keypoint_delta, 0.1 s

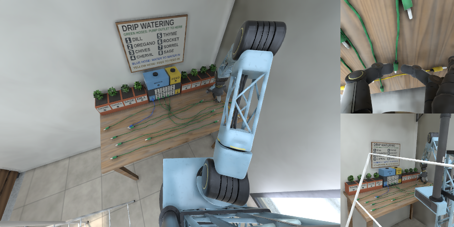R 423 778 742, 18 98 10, -16 -7 98, 16, tips 0 -21 158, 30 124 157, 0 18 160, -30 125 157. Base. Head -2 54. Camera 1605, 0 81 59, 100 0 0

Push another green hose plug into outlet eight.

R499524500500500500500500500t500500500m500500500r500499501 B500500500
